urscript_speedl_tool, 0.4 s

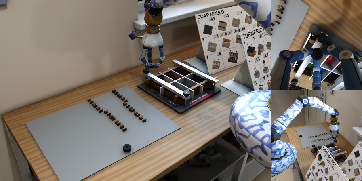R 70 538 1049, 0 100 0, 78 0 63, 21, tips 0 -18 146, 17 9 146, -16 9 146. Base. Camera 662, 0 54 84, 100 -1 0

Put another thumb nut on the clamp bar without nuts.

speedl(in_tool([0.007, 0.041, 0.002, 0.00, 0.00, -1.02]), a=5)
rq_move(244)
set_thumb([0.000, 0.000, 0.000])
set_index([-0.005, 0.001, -0.003])
set_middle([0.006, -0.001, -0.004])
set_base([0.000, 0.000, 0.000])
